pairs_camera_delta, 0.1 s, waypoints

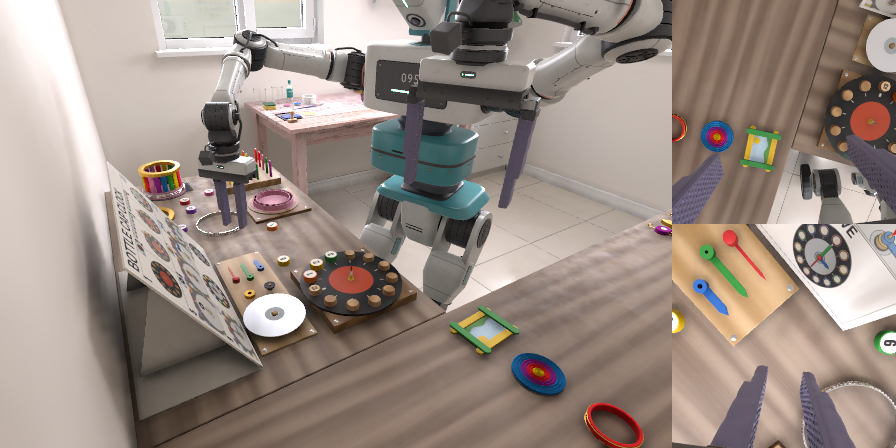R -253 -7 962, 0 87 48, -94 -16 29, 34. L 171 -56 551, -1 87 49, -82 -28 50, 128. Base. Camera 537, 1 -87 -49

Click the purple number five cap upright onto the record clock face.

R: position x=-76 y=-15 z=+27 rotation rx=+0.4 ry=+32.9 rz=+18.5 grip=+6 | L: position x=+0 y=+0 z=+0 rotation rx=-0.2 ry=+0.8 rz=+0.4 | base forward=+0 left=+0 turn_left=+0.0
